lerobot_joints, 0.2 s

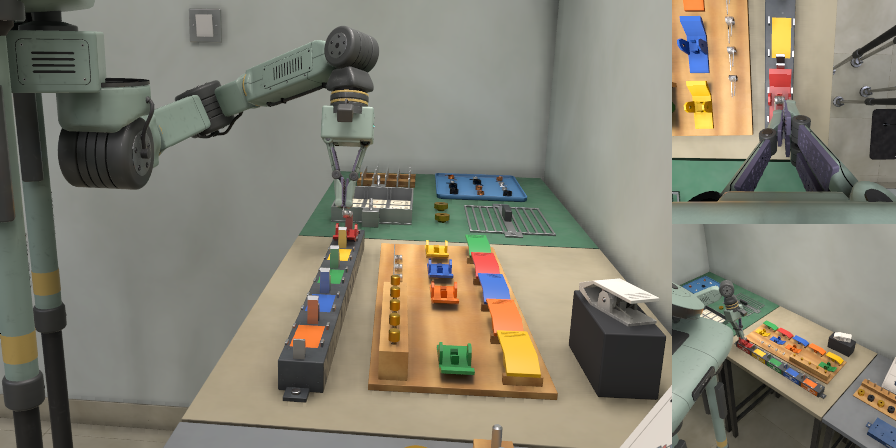R joints -67 93 68 119 61 98 52, 593 -11 94, -11 -28 -95, -94 34 1, 1. Torso joints 579. Base. Camera 287 -1147 350, 24 94 -25, 97 -25 1
{"j1.pos": -67.0, "j2.pos": 92.9, "j3.pos": 67.6, "j4.pos": 119.2, "j5.pos": 61.3, "j6.pos": 97.6, "j7.pos": 51.6, "grip.pos": 1, "t1.pos": 579.2, "forward.pos": 0.0, "left.pos": 0.0, "turn_left.pos": 0.0}

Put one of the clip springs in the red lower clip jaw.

{"j1.pos": -66.9, "j2.pos": 93.0, "j3.pos": 67.7, "j4.pos": 119.3, "j5.pos": 61.5, "j6.pos": 97.6, "j7.pos": 51.6, "grip.pos": 0, "t1.pos": 579.2, "forward.pos": -0.1, "left.pos": 0.1, "turn_left.pos": 0.0}
